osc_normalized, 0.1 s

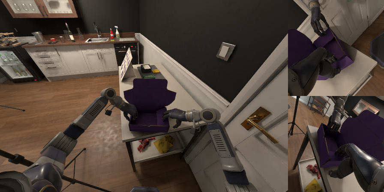R 477 -137 70, 11 20 -97, 51 83 23, 60, tips 15 10 125, 21 83 125, 4 86 126, -13 88 122, -28 86 109. L 505 110 48, 0 -1 -100, 2 100 -1, 7, tips 15 -34 124, 21 -56 126, 4 -56 126, -13 -56 122, -27 -57 110. Base. Head 3 40. Camera 118 4 591, 76 4 -65, 5 -100 0

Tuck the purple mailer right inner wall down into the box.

[0.007, -0.016, -0.003, 0.035, -0.013, 0.103, -0.19, 0.000, 0.000, 0.000, 0.000, 0.000, 0.000, -0.001, -0.006, -0.003, -0.001, -0.006, -0.003, 0.000, 0.000, 0.000, -0.001, 0.003, 0.000, 0.000, 0.000, 0.000, 1.00, 0.003, -0.039, -0.017, -0.002, 0.008, -0.012, 0.003, 0.020, -0.008, 0.003, 0.012, -0.003, 0.000, 0.009, 0.000, 0.000, 0.000, 0.000, 0.000, 0.000]
